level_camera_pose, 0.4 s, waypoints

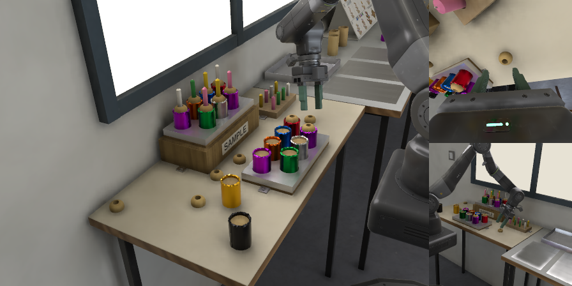R 261 549 1136, 1 91 -41, 82 23 53, 53. Base. Camera 607, -3 50 86, 100 7 0
R565637534501591459582523553053 B500500500

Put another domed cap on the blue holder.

R565639535501599490561507579053
